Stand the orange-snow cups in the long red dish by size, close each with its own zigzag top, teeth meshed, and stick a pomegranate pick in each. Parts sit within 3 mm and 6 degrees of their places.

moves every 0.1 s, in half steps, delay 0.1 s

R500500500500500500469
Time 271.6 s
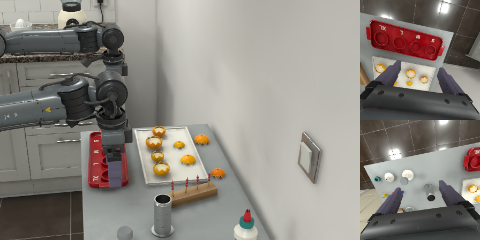C526 R466657494500600500480500598094e379612469 L451665618500600500480500598094e364609593

R491502501500502500500 L492504504501500496500
R479506505500504500500 L482508508504500489500
R454512509500506500500 L468512512506500483500
R431518515500510500500 L461510513509500480500
R414522520500514500500 L454504515513500475500
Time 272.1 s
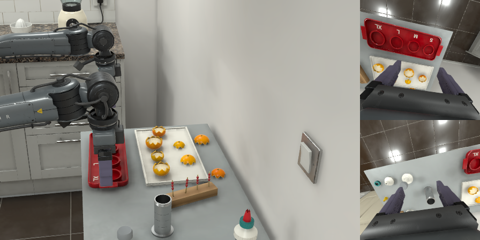C526 R457660496500600500486500599069e371615467 L445667620512599505480497598094e352613591

R407524521500516500500 L449494518514502473500
R405524521500514500500 L443482517515502471500
R407524521500514500500 L440470519515502469500
R409522522499516502500 L437456515517504470500
R412522519499514502500 L436442511519506471500
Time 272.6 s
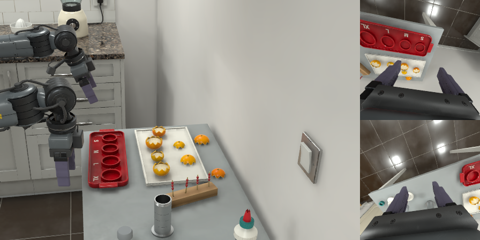C526 R431666502500600499500501600063e352617459 L429660625538591518481488597094e322616588

R429518514502512501500 L438432505519506471500
R452512510502508501500 L440424501518506473500
R476506506500504500500 L447420500518508475500
R492502504 L455420496517508476500
L460426494514506480500
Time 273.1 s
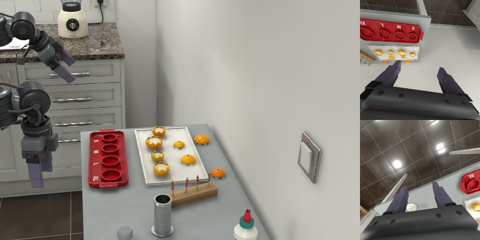C526 R419669505500600500507500600063e345616454 L415641625559576529483477596094e297610588

L467432492512506483500
L481452495509504488500
L492480497
hold
hold
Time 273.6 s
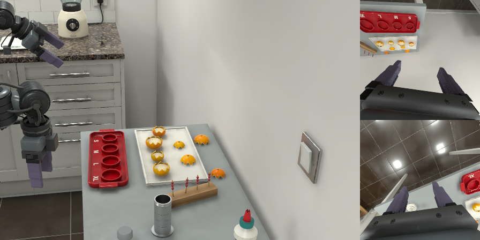C526 R419669505500600500507500600063e345616454 L409629624568566532483472594094e283603588

hold
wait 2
B505503502
B514507507
B523512511
B531517515
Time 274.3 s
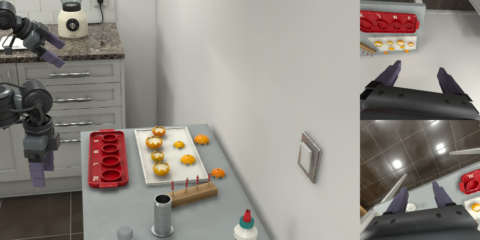C526 R423669508500600500505500600063e351616458 L411629627567566533482472594094e287603591

B539522518
B545525521
B551528524
R500500500 B554531526
B557532528
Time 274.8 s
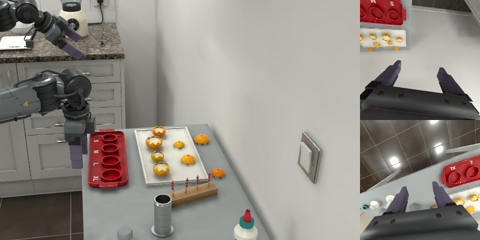C526 R441669530500600500498500600063e372616473 L421629648565566537476472593094e299603602

B558533528
B558533528
B557532527
B554530526
B550527524
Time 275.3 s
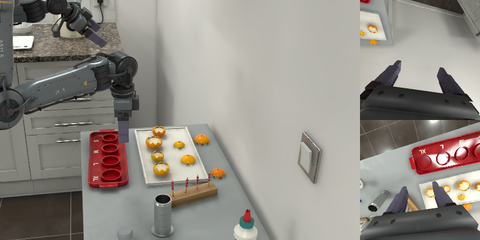C526 R469669570500600500487500599063e409616508 L435629685560566545465472589094e321603627

B544524521
B538521518
B530517514
B522512511
B513507507
